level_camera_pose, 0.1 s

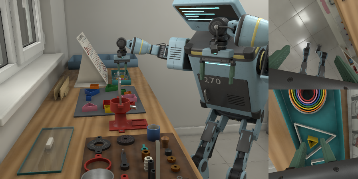R -94 426 1937, -1 100 -1, -100 -1 -10, 34. L 325 277 1098, 0 100 0, -78 0 63, 110. Base. Camera 1328, -1 28 96, 100 2 0
R477607734499600499400499490034 L581569524500600500422500563110 B500500500

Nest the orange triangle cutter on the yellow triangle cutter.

R477603727499600500400499490051
